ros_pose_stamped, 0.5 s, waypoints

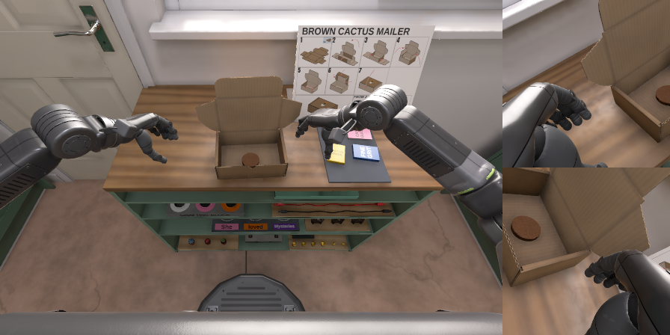R 494 -177 893, 0 0 -100, 77 64 0, 91, tips 15 -7 124, 21 100 126, 4 100 126, -12 101 122, -27 99 105. L 442 213 943, 2 -34 -94, -98 19 -9, 56, tips 15 -12 124, 21 -82 125, 4 -83 125, -12 -83 122, -28 -84 109. Base. Head 0 55. Camera 74 0 1401, 56 0 -83, 0 -100 0
right_pose: {position: {x: 0.4938, y: -0.1768, z: 0.8930}, orientation: {x: -0.422, y: -0.906, z: -0.001, w: 0.001}}
right_gripper: {position: 0.0914}
right_thumb: {thumb_x: 0.0151, thumb_y: -0.0065, thumb_z: 0.1245}
right_index: {index_x: 0.0213, index_y: 0.1000, index_z: 0.1256}
right_middle: {middle_x: 0.0038, middle_y: 0.0998, middle_z: 0.1256}
right_ring: {ring_x: -0.0122, ring_y: 0.1006, ring_z: 0.1219}
right_little: {little_x: -0.0275, little_y: 0.0994, little_z: 0.1049}
left_pose: {position: {x: 0.4416, y: 0.2127, z: 0.9427}, orientation: {x: 0.620, y: -0.765, z: 0.140, w: 0.101}}
left_gripper: {position: 0.0559}
left_thumb: {thumb_x: 0.0151, thumb_y: -0.0115, thumb_z: 0.1245}
left_index: {index_x: 0.0207, index_y: -0.0822, index_z: 0.1254}
left_middle: {middle_x: 0.0043, middle_y: -0.0827, middle_z: 0.1253}
left_ring: {ring_x: -0.0121, ring_y: -0.0831, ring_z: 0.1218}
left_little: {little_x: -0.0276, little_y: -0.0844, little_z: 0.1090}
base: {forward: 0.0000, left: 0.0000, turn_left: 0.000}
head: {pan: -0.001, tilt: 0.960}

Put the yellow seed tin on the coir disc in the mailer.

right_pose: {position: {x: 0.5115, y: -0.2375, z: 0.8763}, orientation: {x: -0.682, y: -0.731, z: 0.001, w: 0.000}}
right_gripper: {position: 0.0911}
right_thumb: {thumb_x: 0.0151, thumb_y: -0.0057, thumb_z: 0.1245}
right_index: {index_x: 0.0209, index_y: 0.0990, index_z: 0.1257}
right_middle: {middle_x: 0.0038, middle_y: 0.0992, middle_z: 0.1256}
right_ring: {ring_x: -0.0120, ring_y: 0.1005, ring_z: 0.1218}
right_little: {little_x: -0.0275, little_y: 0.0993, little_z: 0.1052}
left_pose: {position: {x: 0.4417, y: 0.2127, z: 0.9426}, orientation: {x: 0.621, y: -0.765, z: 0.139, w: 0.101}}
left_gripper: {position: 0.0562}
left_thumb: {thumb_x: 0.0152, thumb_y: -0.0109, thumb_z: 0.1247}
left_index: {index_x: 0.0207, index_y: -0.0825, index_z: 0.1254}
left_middle: {middle_x: 0.0043, middle_y: -0.0826, middle_z: 0.1253}
left_little: {little_x: -0.0277, little_y: -0.0844, little_z: 0.1090}
base: {forward: 0.0000, left: -0.0001, turn_left: 0.000}
